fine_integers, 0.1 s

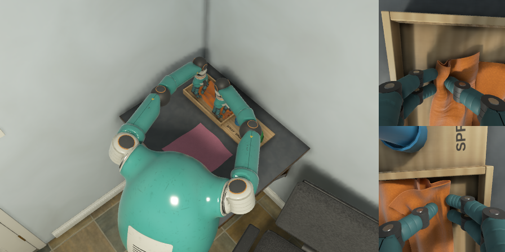R 606 23 32, 6 -3 -100, -89 44 -7, 11, tips 0 -14 146, 12 13 147, -12 14 146. L 683 177 32, 3 -2 -100, 90 -44 4, 9, tips 0 12 146, 12 -13 147, -12 -14 147. Base. Camera -445 -296 1550, 50 24 -83, 41 -91 -2
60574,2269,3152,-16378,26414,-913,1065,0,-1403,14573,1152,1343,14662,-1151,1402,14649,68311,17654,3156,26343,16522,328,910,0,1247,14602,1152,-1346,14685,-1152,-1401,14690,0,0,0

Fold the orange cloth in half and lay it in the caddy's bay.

60435,2296,3152,-16362,26425,-916,74,0,-803,14573,1152,843,14662,-1152,902,14649,68117,17765,3156,26337,16520,327,0,0,647,14602,1152,-746,14685,-1152,-801,14690,0,-10,-2
